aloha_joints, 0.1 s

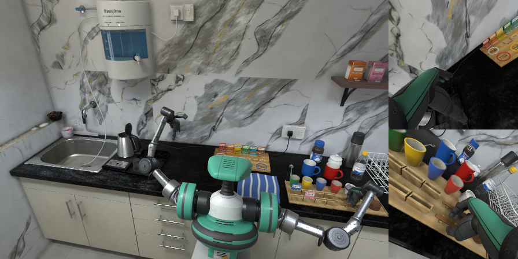R joints 134 112 -81 78 95 -87 -32, 351 -696 41, 0 -1 -100, 100 -2 0, 21, tips 15 28 125, 23 65 126, 6 65 125, -10 40 66, -21 39 60. L joints 143 61 -60 85 85 -116 22, 490 365 308, 0 0 -100, -100 0 0, 96, tips 15 12 123, 21 -106 124, 4 -106 125, -13 -107 122, -28 -104 102. Torso joints 87. Base. Camera -796 -23 1010, 88 18 -45, 20 -98 -1
[2.498, 1.065, -1.045, 1.480, 1.482, -2.017, 0.385, 1.00, 0.015, 0.012, 0.123, 0.021, -0.106, 0.124, 0.004, -0.106, 0.125, -0.013, -0.107, 0.122, -0.028, -0.104, 0.102, 2.345, 1.954, -1.416, 1.370, 1.653, -1.517, -0.567, 0.22, 0.015, 0.028, 0.125, 0.023, 0.065, 0.126, 0.006, 0.065, 0.125, -0.010, 0.040, 0.066, -0.021, 0.039, 0.060, 0.087, 0.000, 0.000, 0.000]

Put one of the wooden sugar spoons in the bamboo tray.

[2.508, 1.059, -1.043, 1.472, 1.480, -2.025, 0.383, 1.00, 0.015, 0.012, 0.123, 0.021, -0.106, 0.124, 0.004, -0.106, 0.125, -0.013, -0.107, 0.122, -0.028, -0.104, 0.102, 2.346, 1.980, -1.447, 1.393, 1.665, -1.485, -0.572, 0.22, 0.015, 0.028, 0.125, 0.023, 0.065, 0.126, 0.006, 0.065, 0.125, -0.010, 0.040, 0.066, -0.021, 0.039, 0.059, 0.085, 0.000, 0.000, 0.000]
